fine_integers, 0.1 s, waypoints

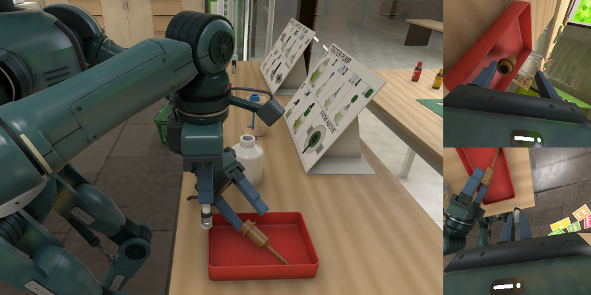R 421 -318 1035, 1 1 -100, -1 -100 -1, 11. L 501 -224 895, 61 -57 -55, 40 -38 84, 80. Base. Camera 430 -680 1317, 3 86 -50, 100 -3 0
42054,-31841,103459,-31285,135,-78,1073,50090,-22359,89538,20109,8679,4736,8014,0,0,0

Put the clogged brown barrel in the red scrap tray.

42131,-31805,103478,-31414,4,3,0,49191,-21507,90388,20107,8677,4727,8011,-42,-6,3
